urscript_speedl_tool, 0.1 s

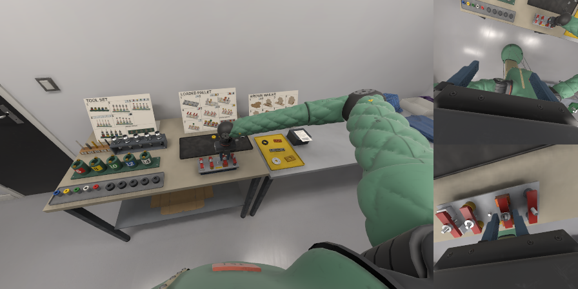R 47 659 540, 0 100 0, 98 0 19, 30. L -320 -129 226, 0 100 0, 98 0 17, 110. Base. Head -10 45. Camera 740, 0 71 70, 100 0 0

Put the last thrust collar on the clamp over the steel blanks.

speedl(in_tool([0.000, 0.001, -0.077, 0.00, 0.00, 0.00]), a=5) # right
rq_move(186) # right
speedl(in_tool([0.000, 0.000, 0.000, 0.00, 0.00, 0.00]), a=5) # left
rq_move(0) # left
set_base([0.000, 0.000, 0.00])
set_head([0.00, 0.00])
